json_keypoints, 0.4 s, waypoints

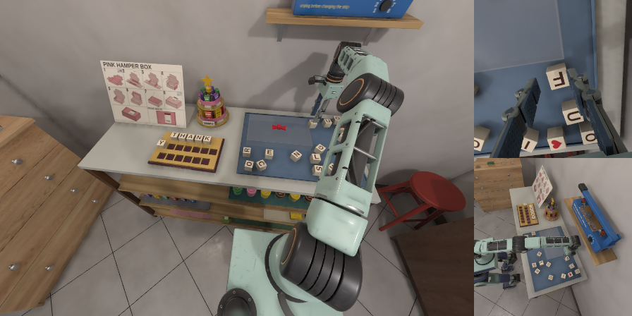R 689 -173 910, 0 0 -100, 99 11 0, 43. Base. Camera -7 144 1431, 59 7 -81, 12 -99 0
{"arm": {"points": [689.4, -173.8, 1029.5, 657.4, -176.7, 909.7, 720.1, -169.8, 909.4]}, "base": [0.0, 0.0, 0.000]}

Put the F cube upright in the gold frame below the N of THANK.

{"arm": {"points": [695.1, -188.5, 1016.2, 663.5, -192.1, 896.3, 726.2, -185.1, 896.2]}, "base": [-0.1, -0.2, 0.000]}
